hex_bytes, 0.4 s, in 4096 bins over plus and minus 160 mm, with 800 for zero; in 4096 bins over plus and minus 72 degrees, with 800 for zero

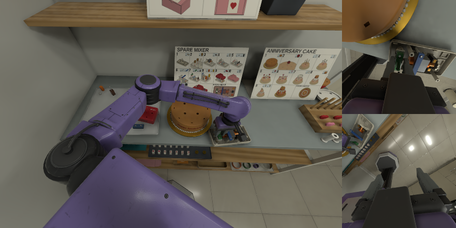R 424 248 13, 0 100 0, 86 0 -52, 94. L 243 564 276, -1 100 -1, 99 1 11, 25. Base. Head 31 55. Camera 623, 0 82 57, 100 0 0

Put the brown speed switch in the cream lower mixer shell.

8008008008008008000007FD7F57358008047FDAEF800800800800800
